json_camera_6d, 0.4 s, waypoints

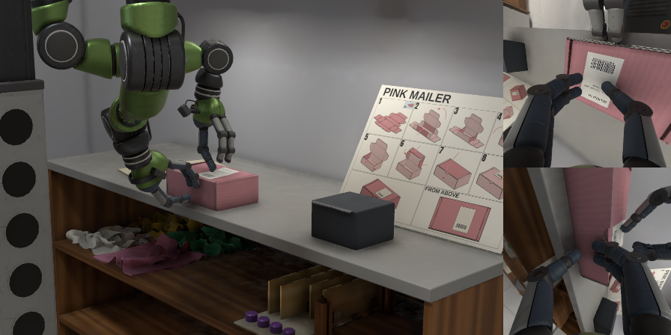R -142 49 1815, 67 37 65, 38 -92 13, 16, tips 0 -17 146, 12 15 146, -12 16 147. L -74 -21 1856, 24 93 -26, -60 35 72, 28, tips 0 31 149, 12 -15 146, -12 -15 147. Base. Camera 476, 0 -98 -21
{"right": {"position": [-0.142, 0.049, 1.815], "rotation": [-0.642, -0.162, 0.750, 0.381, -0.916, 0.128], "gripper": 0.016, "thumb": [0.000, -0.017, 0.146], "index": [0.012, 0.015, 0.146], "middle": [-0.012, 0.016, 0.147]}, "left": {"position": [-0.074, -0.021, 1.856], "rotation": [-0.765, 0.011, -0.645, -0.600, 0.355, 0.717], "gripper": 0.028, "thumb": [0.000, 0.031, 0.149], "index": [0.012, -0.015, 0.146], "middle": [-0.012, -0.015, 0.147]}, "base": [0.000, 0.000, 0.000]}

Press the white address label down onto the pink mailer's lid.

{"right": {"position": [-0.142, 0.050, 1.815], "rotation": [-0.642, -0.162, 0.749, 0.381, -0.916, 0.128], "gripper": 0.016, "thumb": [0.000, -0.017, 0.146], "index": [0.012, 0.015, 0.147], "middle": [-0.012, 0.017, 0.147]}, "left": {"position": [-0.064, -0.011, 1.881], "rotation": [-0.764, 0.011, -0.645, -0.600, 0.352, 0.718], "gripper": 0.014, "thumb": [0.000, 0.016, 0.146], "index": [0.012, -0.015, 0.146], "middle": [-0.012, -0.015, 0.147]}, "base": [0.000, 0.000, 0.000]}
